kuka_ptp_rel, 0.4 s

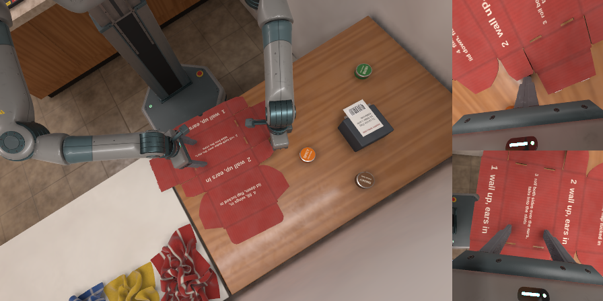R joints 63 27 -92 86 -107 58 -23, 606 -50 18, 4 30 -95, 99 -12 0, 88. L joints 70 21 -96 51 85 -68 97, 740 209 23, -1 -4 -100, -91 42 -1, 0. Torso joints 834. Base. Camera 950 29 922, -31 2 -95, 54 83 -16

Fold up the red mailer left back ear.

R: PTP_REL {A1 0.00, A2 -0.02, A3 0.00, A4 -0.06, A5 0.04, A6 -0.01, A7 -0.06}
R: GRIP(88.0)
L: PTP_REL {A1 0.10, A2 2.22, A3 4.13, A4 1.88, A5 4.44, A6 -0.89, A7 -3.06}
L: GRIP(0.2)
SET_base({forward 0.0, left -0.1, turn_left -0.05})
